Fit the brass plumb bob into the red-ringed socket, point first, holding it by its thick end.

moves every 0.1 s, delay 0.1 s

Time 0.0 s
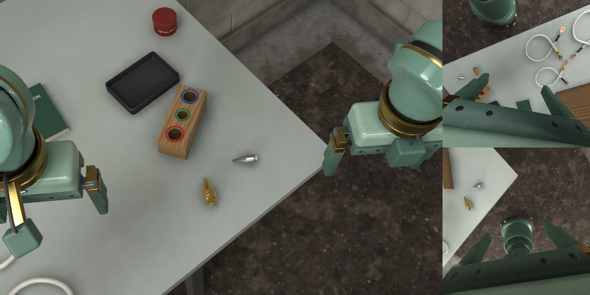C562 R558640321499600500599501510110e627594304 L454634302500600500401500489110e415600245

hold
L507502503
L517505508500499500500
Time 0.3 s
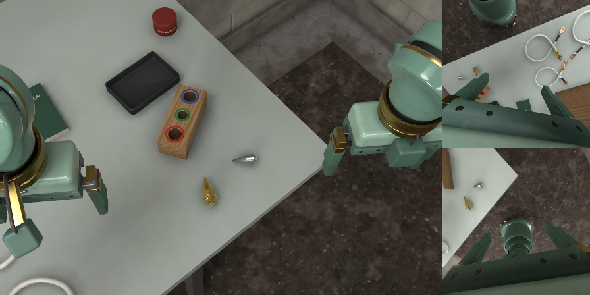C562 R557640321499600500599501510110e627594304 L455634302500600500401500489110e415599246

L526510514499499500500
R501499499 L534515519499498500500
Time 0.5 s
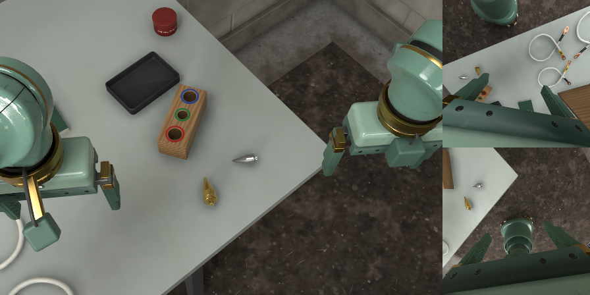C562 R557640321499600500599501510110e627594304 L461636305500600499401499488110e418598251

L537519521
L537522520500498499486
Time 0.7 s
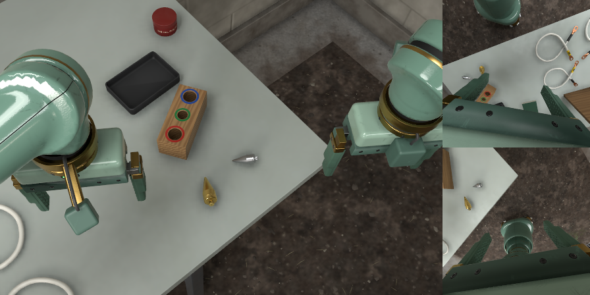C562 R558640321499600500599501510110e627594304 L469640310499600498401499487110e421597258

L536524519500498499500
L535526519500498499477
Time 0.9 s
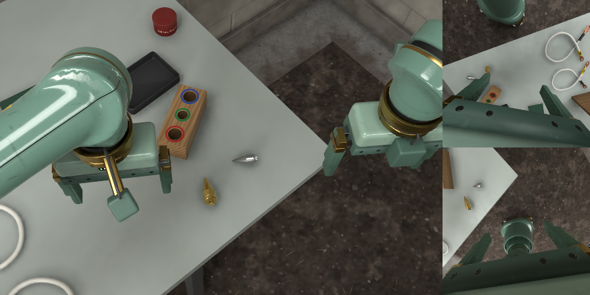C562 R558640321499600500599501510110e627594304 L476646314499600498401499485096e426598265

L534528518500498499500
L532530517499498499487
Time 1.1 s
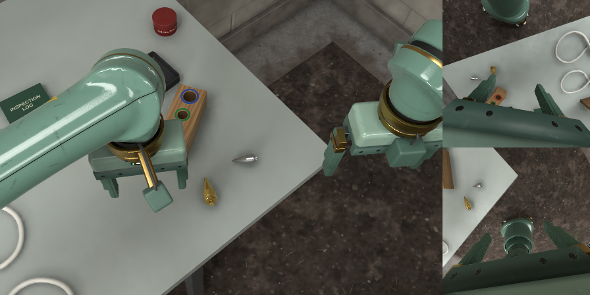C562 R558640321499600500599501510110e627594304 L484652319500600497401499484082e430599272

L530533516500498499500
L527536515500498499486
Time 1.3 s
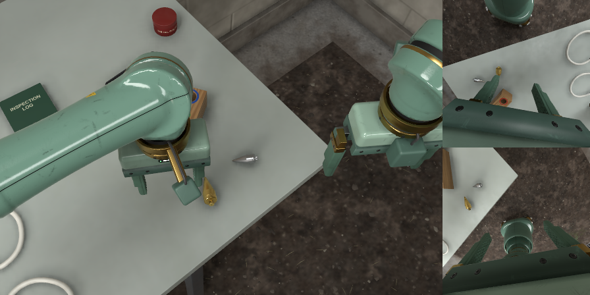C562 R558640321499600500599501510110e627594304 L490659322500600496402499482069e435602278

L523536512500498499500
L520536510500498499500
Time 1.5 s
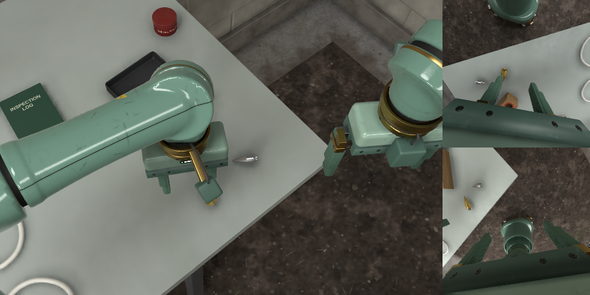C562 R558640321499600500599501510110e627594304 L496667325501600495402500481055e439606283

L514532507500498500500
L509525504
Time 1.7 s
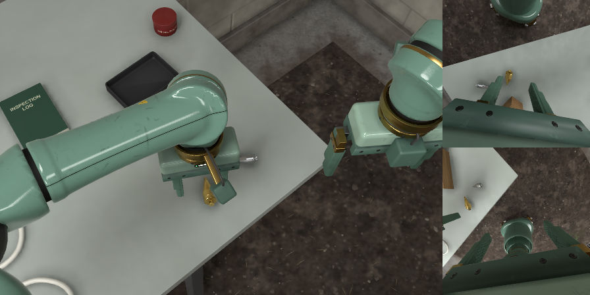C562 R558640321499600500599501510110e627594304 L499674327500600495402499480055e442610286

L505516502501499499500
L502507500
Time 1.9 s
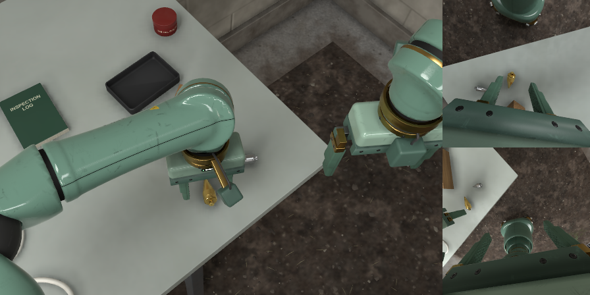C562 R558640321499600500599501510110e627594304 L500678328501600495402500479055e443613287

hold
hold
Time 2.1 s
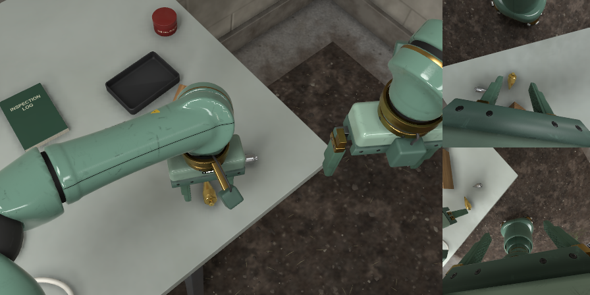C562 R558640321499600500599501510110e627594304 L500679327501600495402500479055e443613287

L500500500
hold
L500501501
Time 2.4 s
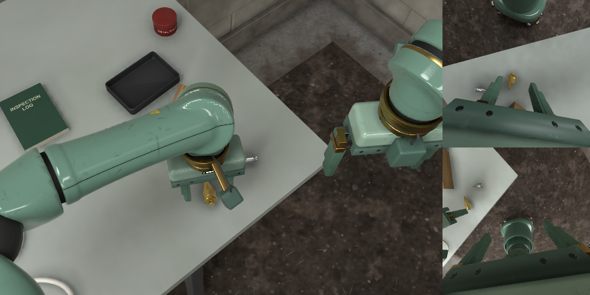C562 R558640321499600500599501510110e628594304 L500679328501600496402500479055e443613287

L502505504
L504512507
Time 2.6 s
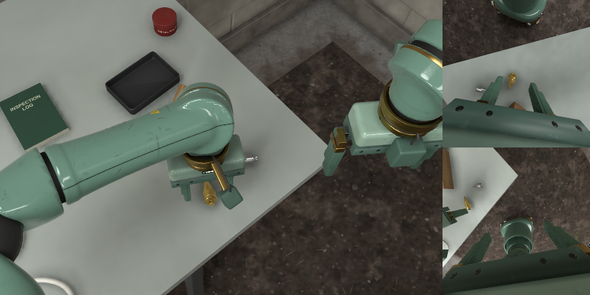C562 R558640321499600500599501510110e628594304 L500679328501600496402500479055e443614288

L504522506
L503528503500500501500
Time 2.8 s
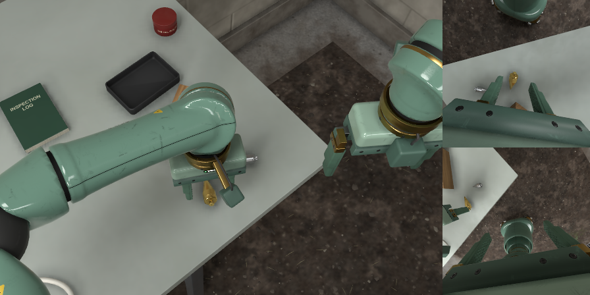C562 R558640321499600500599501510110e628594304 L501683330501600495402500479055e445617289

L501525500
L500519499500500500496
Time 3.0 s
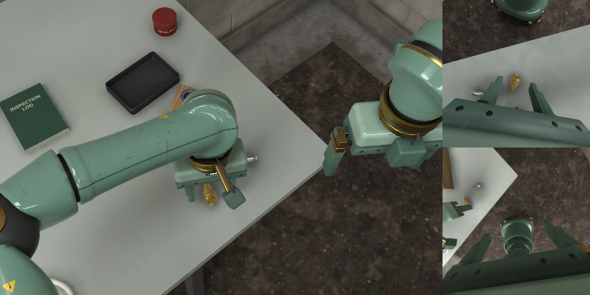C562 R558640321499600500599501510110e627594304 L502690330500600495402499479055e446620290

L500514499
L500511499500500500491
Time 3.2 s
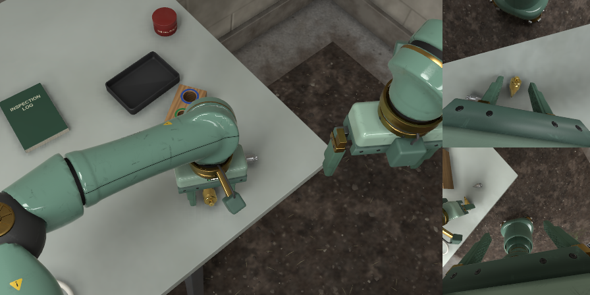C562 R558640321499600500599501510110e627594304 L502693330500600495402499479051e446622290

L500506499
L500503499
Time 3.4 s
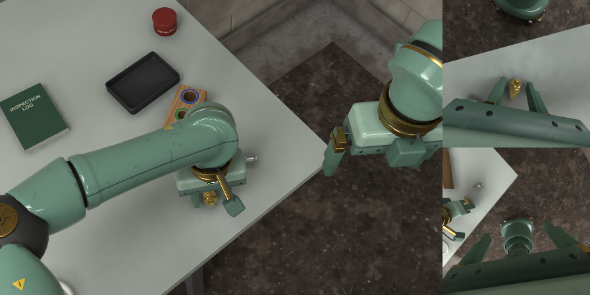C562 R558640321499600500599501510110e627594304 L502696330500600495402499479042e446623290

hold
hold
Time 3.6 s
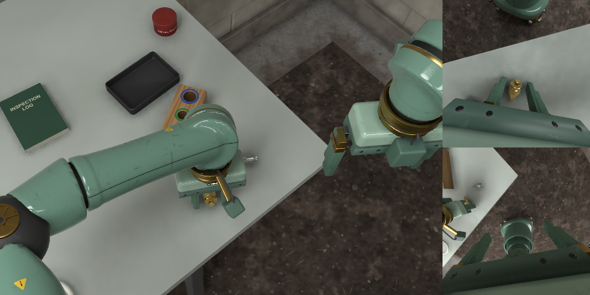C562 R558640321499600500599501510110e628594304 L502696330500600495402499479042e446624290

L500499500500500500460
L500499500500500500460
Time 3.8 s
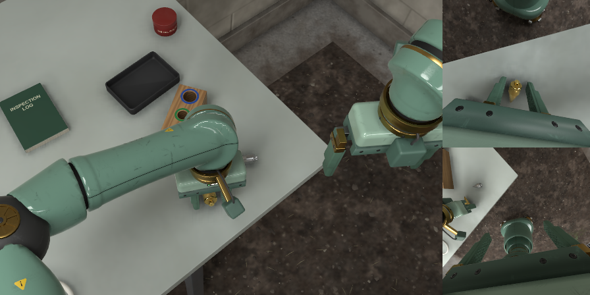C562 R558640321499600500599501510110e628594304 L502696330500600495402499479027e446624290

L500500499501500500477
hold
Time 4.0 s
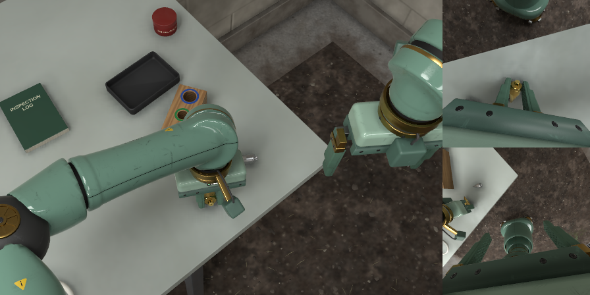C562 R558640321499600500599501510110e628594304 L502696330500600495402499479023e446624290

hold
hold
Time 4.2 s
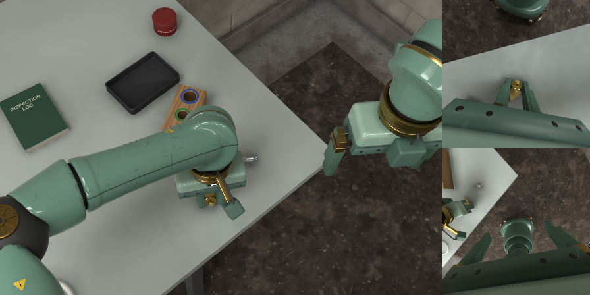C562 R558640321499600500599501510110e628594304 L502696330500600496402499479023e446624290

L500492500497496499500
L500484500494492498500
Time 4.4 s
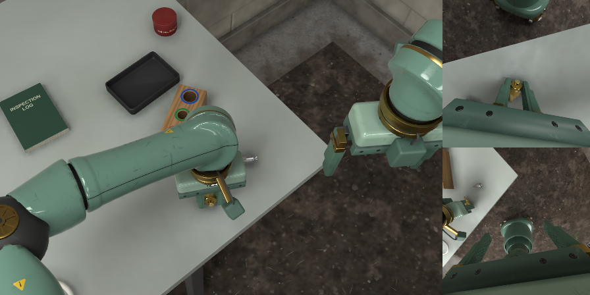C562 R558640321499600500599501510110e628594304 L502696330501600495402499478023e446623290

L500482501492489498500
L499484501491487497500
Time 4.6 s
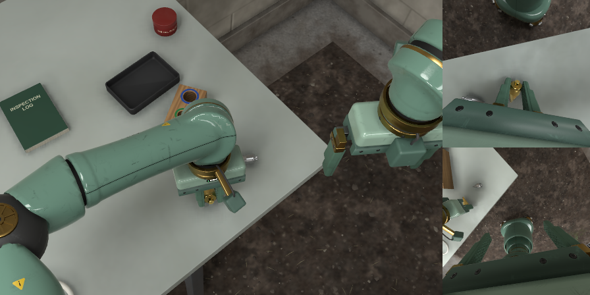C562 R558640321499600500599501510110e628594304 L502692330503599490404500471023e447621291

L499486502490486496500
L499487503490485496500
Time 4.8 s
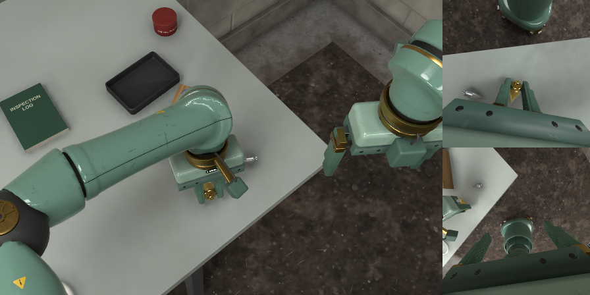C562 R558640321499600500599501510110e627594304 L501689331507598483408500461023e447620291

L499486504491485495500
L498486504491485494500
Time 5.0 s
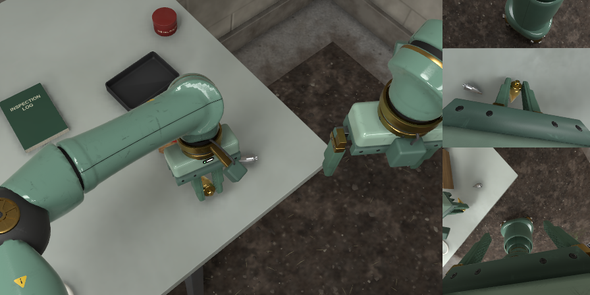C562 R558640321499600500599501510110e627594304 L501686331512596477413499451023e448619291

L497487504491485494500
L497488505491485494500
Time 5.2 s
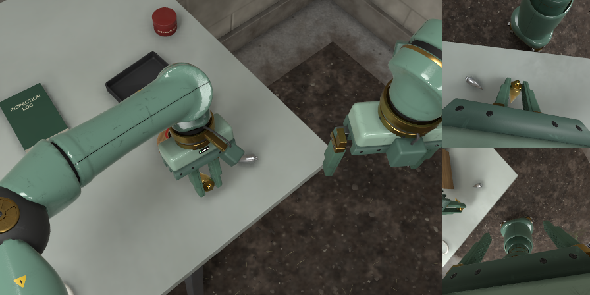C562 R558640321499600500599501510110e628594304 L501683332520594472419500441023e447619291

L497488506492485493500
L497489507493485492500e494508497
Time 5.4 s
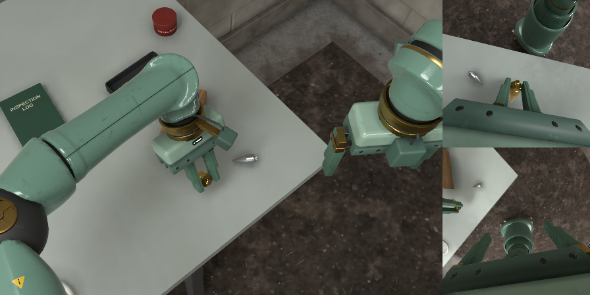C562 R558640321499600500599501510110e628594304 L500681334528591469426499432023e447619290

L496489507493485492500e493515497
L496490507493485492500e493518497
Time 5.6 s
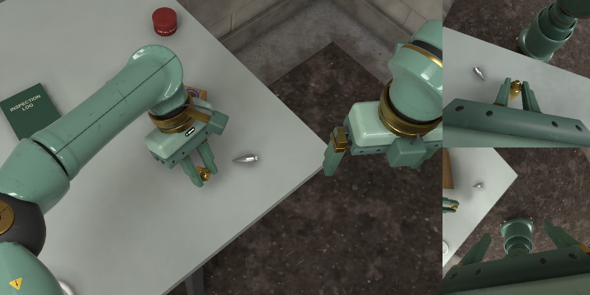C562 R558640321499600500599501510110e628594304 L499679335537587468435500424023e445622290

L496490508494485491500e492518495
L496490509494485490500e492519495
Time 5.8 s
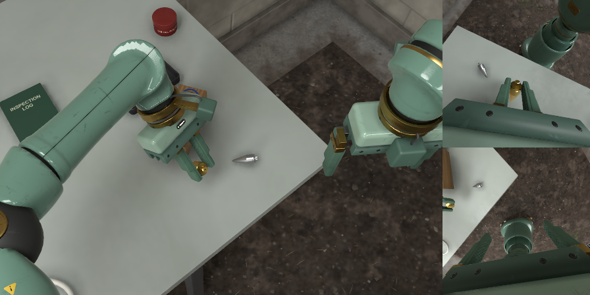C562 R558640321499600500599501510110e628594304 L498677337546583468444499417023e443626289

L495491509495485490500e492519494
L495492509495485491500e492519493
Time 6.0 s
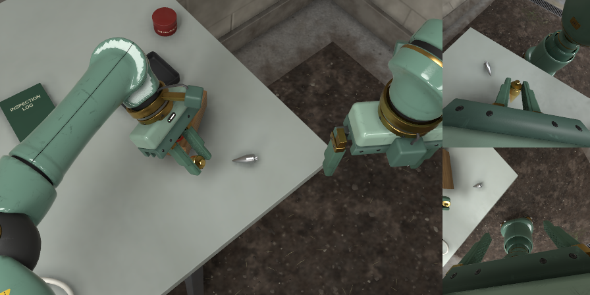C562 R558640321499600500599501510110e628594304 L497675339556578470454499411023e442630287

L495491509496485490500e492519492
L495493510497485490500e492521491
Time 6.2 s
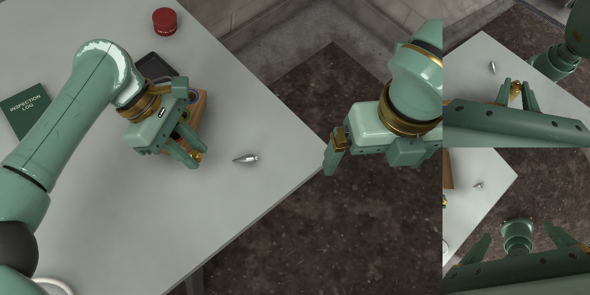C562 R558640321499600500599501510110e628594304 L496673341564573475464499407023e440634286

L495493511497485490500e493521491
L495494511498485489500e493521490
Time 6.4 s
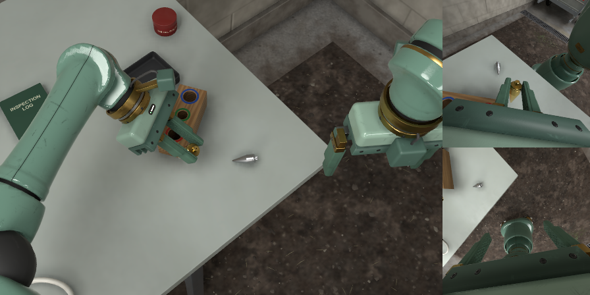C562 R558640321499600500599501510110e628594304 L495672344572567481475499403023e438639284

L495494511499485489500e492519488
L494494510499485489500e493519487
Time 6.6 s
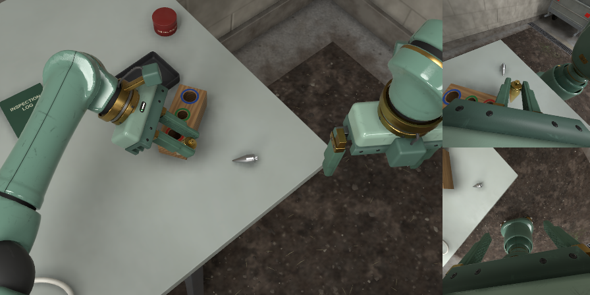C562 R558640321499600500599501510110e628594304 L494671346579560489486499401023e437643281

L494495511499485489500
L494496511500485489500
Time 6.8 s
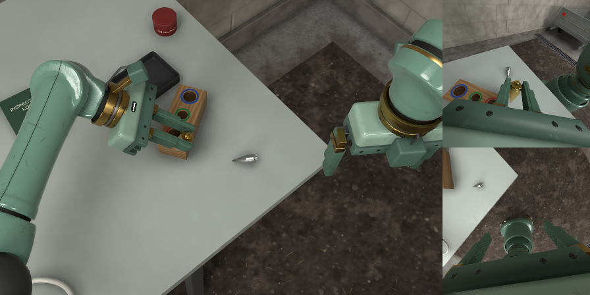C562 R558640321499600500599501510110e628594304 L493669349584554498498499400023e435647278

L493496512501485489500
L493496512502485489500
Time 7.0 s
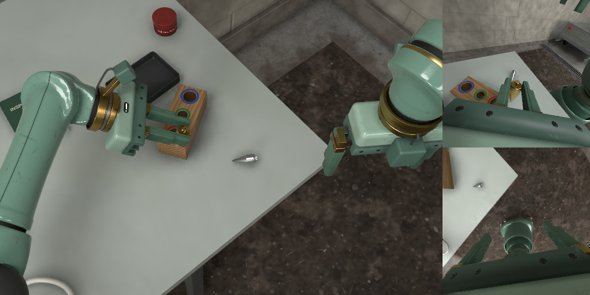C562 R558640321499600500599501510110e628594304 L492669352588547508509499400023e433649275

L493498512502485489500
L494499511502485489500e495519484
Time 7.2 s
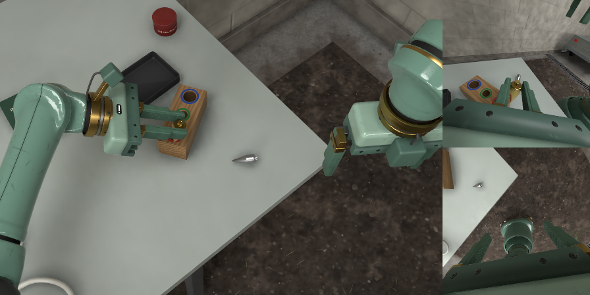C562 R558640321499600500599501510110e628594304 L490668354590539518520500402023e432652272

L494499511503485490500e498522484
L494500510504486491500
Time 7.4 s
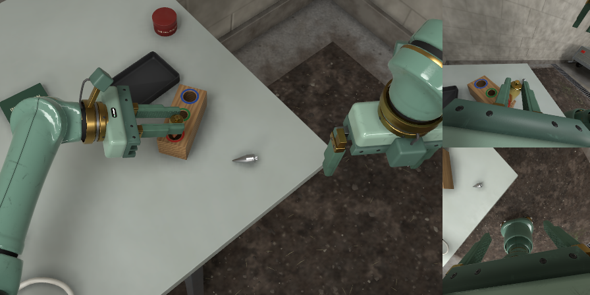C562 R558640321499600500599501510110e628594304 L489668357590532529531499405023e431657268

L495500508503489493500
L497501505502492495500
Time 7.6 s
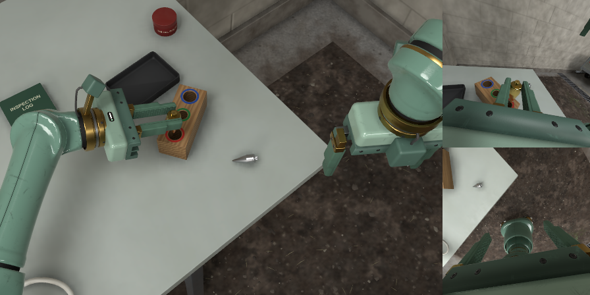C562 R558640321499600500599501510110e628594304 L487669359589525539540500408023e431660266

L498500502501496497500
L500500500
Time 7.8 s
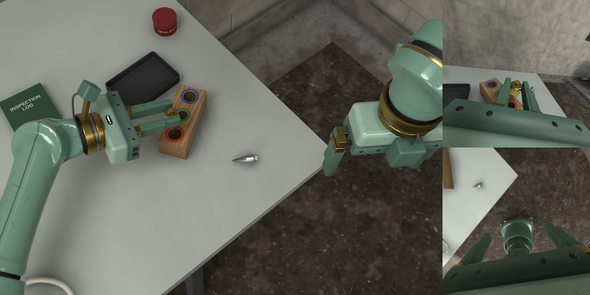C562 R558640321499600500599501510110e628594304 L487669360587522544545499411023e431661264

L500499500
L500499500501500500500
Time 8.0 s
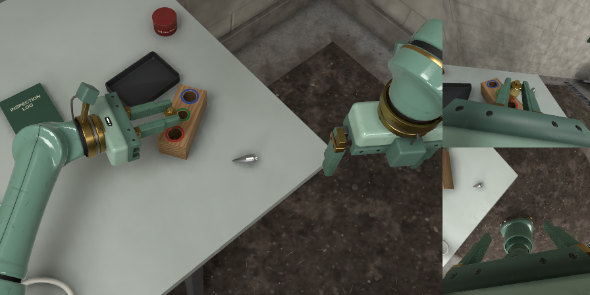C562 R558640321499600500599501510110e628594304 L487669360587521544545499411023e431661265

L500499499
hold
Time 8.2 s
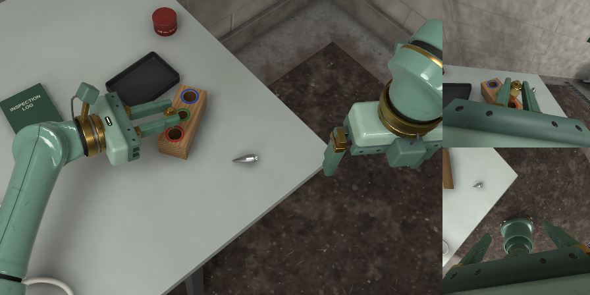C562 R558640321499600500599501510110e627594304 L487669361587521544545500411023e431662264

hold
L500501499
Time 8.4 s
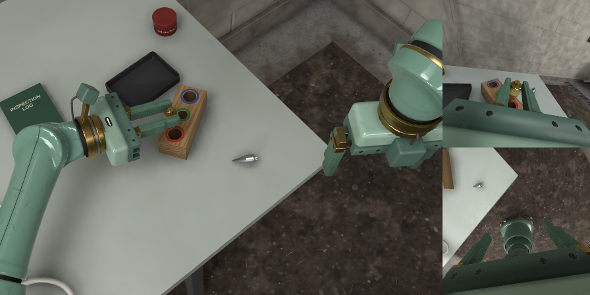C562 R558640321499600500599501510110e627594304 L487669360587521544545500411023e431662264

L500504499500500499500
L500505498
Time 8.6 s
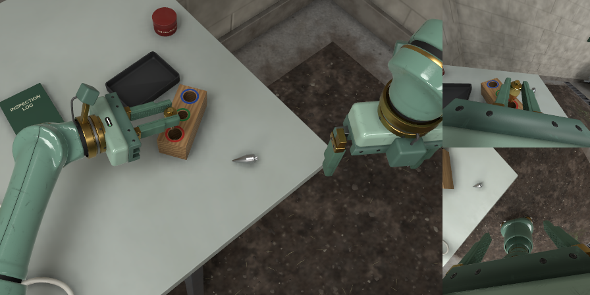C562 R558640321499600500599501510110e627594304 L487670360587521544545500411023e431662264

L500505498
L500504499
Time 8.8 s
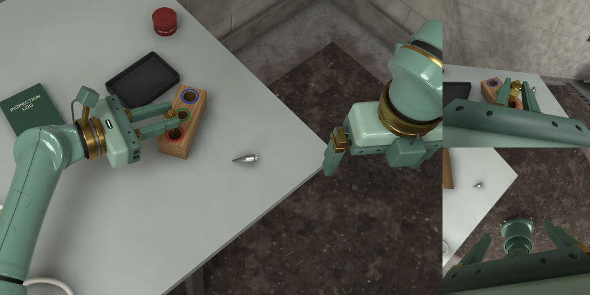C562 R558640321499600500599501510110e627594304 L487671360587520544545499411023e431663264

L500504499
L500505499
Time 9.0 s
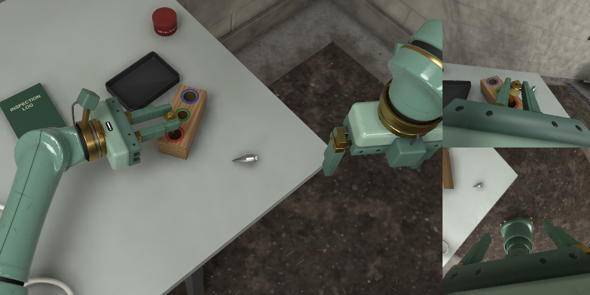C562 R558640321499600500599501510110e627594304 L487672360587520544545499411023e432663264

L500505499
L500505499
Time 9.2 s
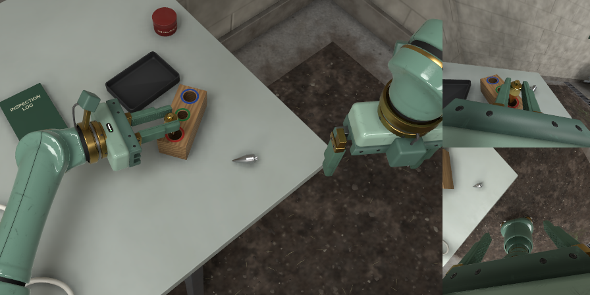C562 R558640321499600500599501510110e627594304 L487673360587520544545499411023e432664264

L500505499
L500505499
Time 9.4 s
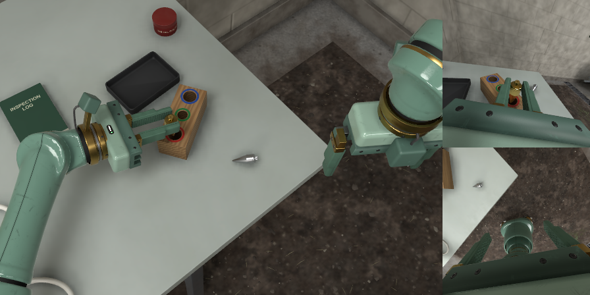C562 R558640321499600500599501510110e627594304 L487675360587520544545499411023e432664264

L501504500
L501504500
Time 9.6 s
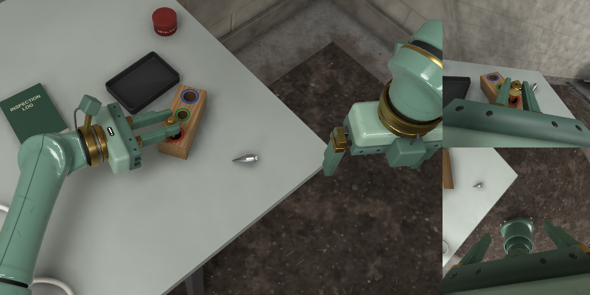C562 R558640321499600500599501510110e627594304 L487676360587520544545499411023e433665264

L500504499
L500505499
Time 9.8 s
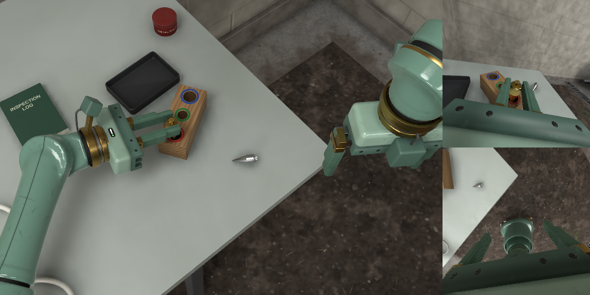C562 R558640321499600500599501510110e627594304 L487677360587520544545499411023e433665263

L500505500
L500505500
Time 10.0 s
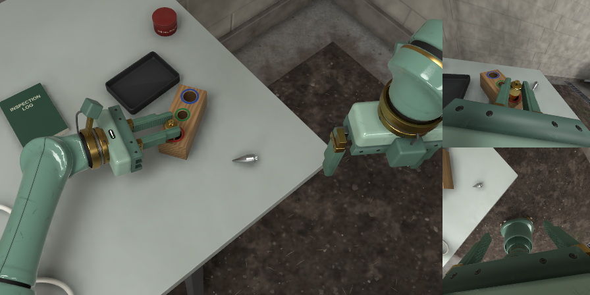C562 R558640321499600500599501510110e627594304 L487679360587520544545499411023e434666264

L500504499
L500504499
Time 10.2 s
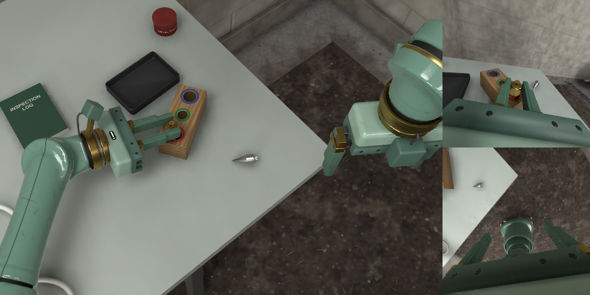C562 R558640321499600500599501510110e628594304 L487680360588520544545499411023e434666264

L500505499
L500505499
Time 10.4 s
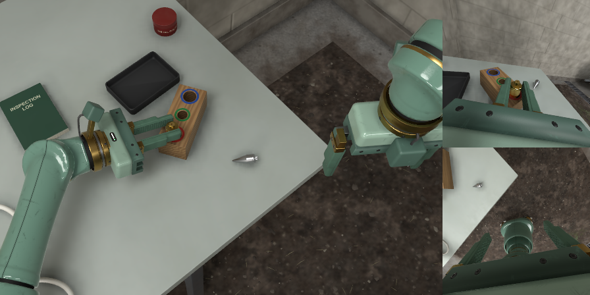C562 R558640321499600500599501510110e627594304 L487681360588520544545499411023e434667264

L500505500
L500505500
